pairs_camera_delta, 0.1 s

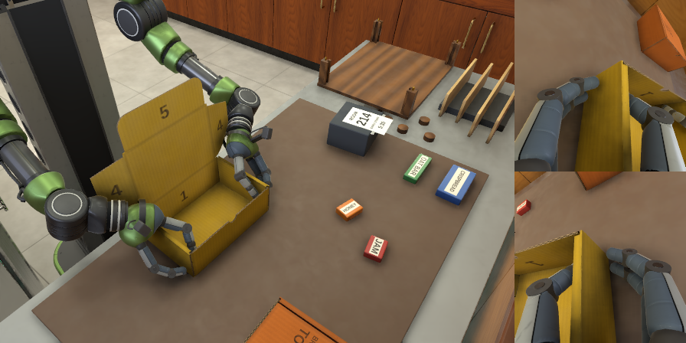R -144 179 812, 71 68 21, -61 73 -30, 23, tips 0 -22 144, 12 17 145, -12 20 146. L 4 45 941, 36 92 -17, -54 5 -84, 21, tips 0 21 145, 12 -10 145, -12 -24 146. Base. Camera 733, 0 -73 -68

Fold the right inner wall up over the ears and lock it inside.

R: position x=+0 y=-9 z=-5 rotation rx=+3.1 ry=-6.7 rz=+3.1 grip=+3 thumb thumb_x=+0 thumb_y=+0 thumb_z=+1 index index_x=+0 index_y=+5 index_z=+1 middle middle_x=+0 middle_y=+1 middle_z=+0 | L: position x=-1 y=-3 z=-3 rotation rx=+8.6 ry=+0.9 rz=+4.8 grip=+4 thumb thumb_x=+0 thumb_y=+1 thumb_z=+1 index index_x=+0 index_y=-11 index_z=+1 middle middle_x=+0 middle_y=+2 middle_z=+0 | base forward=+0 left=+0 turn_left=+0.0
